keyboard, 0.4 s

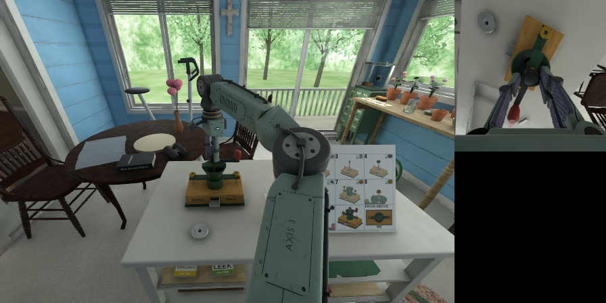R -50 345 581, 0 100 0, -43 0 90, 37. Base. Camera 551, 0 50 87, 100 0 0

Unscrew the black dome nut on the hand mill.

> w1 e45
